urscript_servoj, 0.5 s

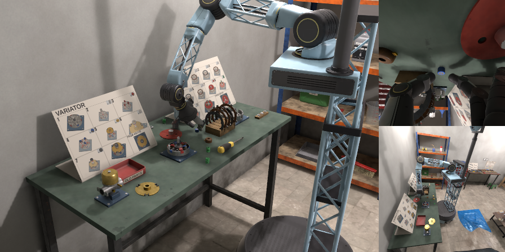R joints 20 80 40 105 92 -77 -85, 575 -19 36, -16 -58 -80, 97 -26 0, 30, tips 0 -28 176, 30 122 159, 0 26 178, -30 123 158. Torso joints 740. Camera -129 1570 832, 38 -82 -42, -91 -42 0
servoj([0.3429, 1.3993, 0.7019, 1.8354, 1.6056, -1.3373, -1.4891])
rq_move(204)
set_thumb([0.000, -0.028, 0.176])
set_index([0.030, 0.122, 0.159])
set_middle([0.000, 0.026, 0.178])
set_ring([-0.030, 0.123, 0.158])
set_torso([0.740])

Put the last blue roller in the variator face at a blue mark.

servoj([0.3369, 1.4157, 0.6930, 1.8205, 1.5973, -1.3304, -1.4877])
set_index([0.030, 0.125, 0.157])
set_ring([-0.030, 0.125, 0.157])
